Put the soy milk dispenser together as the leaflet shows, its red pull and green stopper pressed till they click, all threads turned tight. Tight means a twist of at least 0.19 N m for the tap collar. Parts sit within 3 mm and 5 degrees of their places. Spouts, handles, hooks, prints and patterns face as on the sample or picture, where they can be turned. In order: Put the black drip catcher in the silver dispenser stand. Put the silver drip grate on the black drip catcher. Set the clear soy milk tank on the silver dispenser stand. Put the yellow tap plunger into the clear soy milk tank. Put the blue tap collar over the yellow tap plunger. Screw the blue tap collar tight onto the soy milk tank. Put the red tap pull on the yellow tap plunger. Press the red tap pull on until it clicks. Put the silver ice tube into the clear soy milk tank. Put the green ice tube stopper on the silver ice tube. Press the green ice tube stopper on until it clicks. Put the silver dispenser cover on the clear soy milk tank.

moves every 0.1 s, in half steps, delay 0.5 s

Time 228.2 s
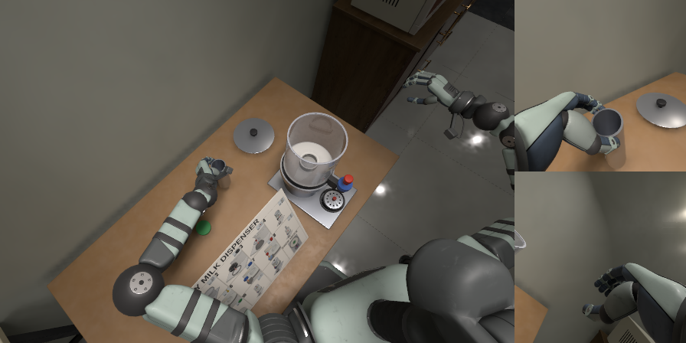C566 R606655382447570548454429553033t512516604i518562605m504561605r490562602e673666289 L462700348540581543573500432045t511490604i520432605m505432605r492466551e441634249

L537396500502508501500
L537396500500508500500
L537396500500506500500
L541398501500506500500r500499500e540462507
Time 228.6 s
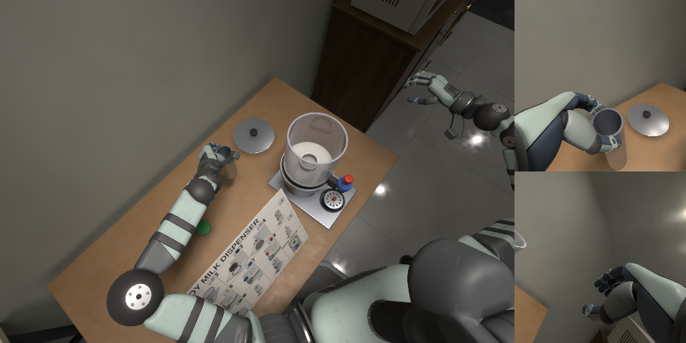C566 R605655382447570547454429553033t512516604i518562605m504561605r490562602e673666289 L471677349542581541570499429045t513490605i520432605m505433605r492466549e446622247

L549402502500506500500e545466511
L556406501500506500500
L568416501500508500500
L580430502500508500500
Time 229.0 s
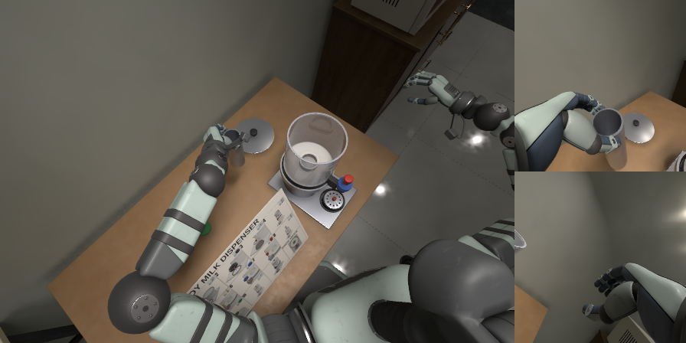C566 R605655382447570547454429553033t512516604i518562605m504561605r490562602e673666289 L479655350544581539566500425045t513490605i520432605m505433605r492465547e454612246

L591448503502508501500
L598464505502508501500
L603482504500506500500
L605502505500506500500
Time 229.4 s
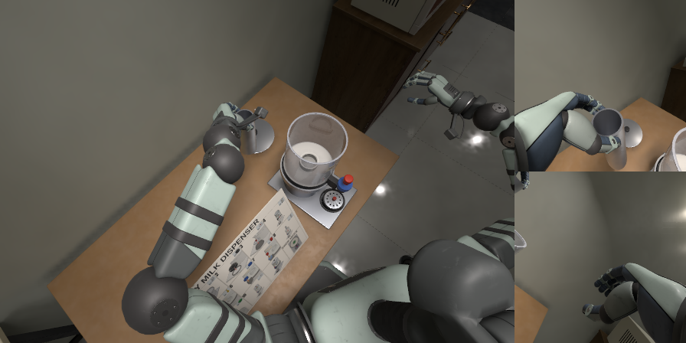C566 R605655382447570547454429553033t512516604i518562605m504561605r490562602e673666289 L490637351546581537563499422045t513490604i520432605m505432605r492464547e465604248

L601524504500508500500
L593544504500510500500
L574564502502508499500
L550582500502508499500e499524541
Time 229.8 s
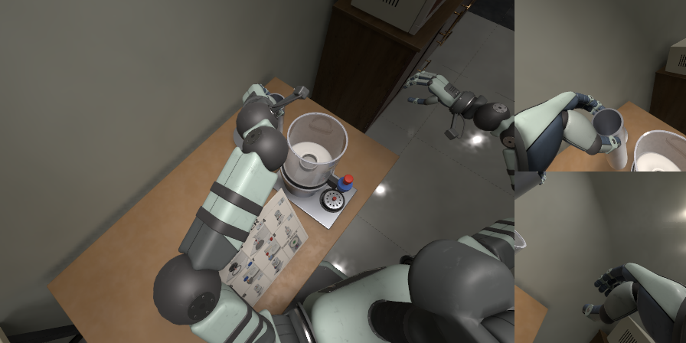C566 R606655382447570547454429553033t512516604i518562605m504561605r490562602e673666289 L511627353548581534558500419045t513490604i520432605m505432605r492464547e478599253

L525594499501508498500
L509602498501506498500
L499596496500504500500
L499578496
